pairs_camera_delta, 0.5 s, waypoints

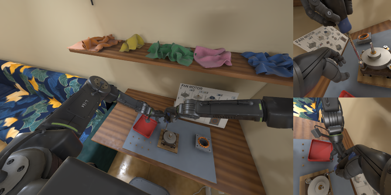R 128 131 589, -6 77 63, -42 -59 69, 19, tips 12 23 104, 20 52 105, 5 57 105, -8 36 46, -18 35 43. L 111 175 708, 28 78 55, -93 37 -5, 26, tips 12 -20 104, 20 -59 106, 5 -58 105, -8 -34 55, -18 -33 50. Base. Camera 754, 0 -70 -71

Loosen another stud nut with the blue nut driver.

R: position x=+4 y=+1 z=+2 rotation rx=+0.0 ry=-38.7 rz=-38.5 grip=-15 thumb thumb_x=+0 thumb_y=+9 thumb_z=-2 index index_x=-1 index_y=-2 index_z=+0 middle middle_x=+0 middle_y=-7 middle_z=-2 ring ring_x=+0 ring_y=-1 ring_z=+1 little little_x=+0 little_y=+0 little_z=+0 | L: position x=+0 y=+0 z=+1 grip=+1 thumb thumb_x=+0 thumb_y=+0 thumb_z=+0 index index_x=+0 index_y=+0 index_z=-1 middle middle_x=+0 middle_y=+0 middle_z=+0 ring ring_x=+0 ring_y=+0 ring_z=+0 little little_x=+0 little_y=+0 little_z=-1 | base forward=+0 left=+0 turn_left=+0.0
